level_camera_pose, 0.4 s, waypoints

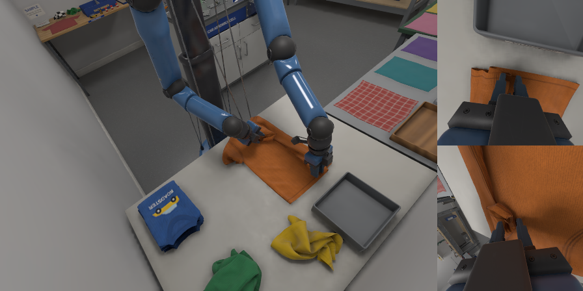R 62 757 621, 47 80 37, -63 60 -50, 28. L 265 765 427, 11 98 -14, -79 0 -62, 21. Base. Camera 796, -13 78 61, 99 16 0
R516689405547580537437560450028 L566691357511598486421500438021 B500500500

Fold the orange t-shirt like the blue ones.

R517676407521596516424526440030 L563678358511598486421500438030
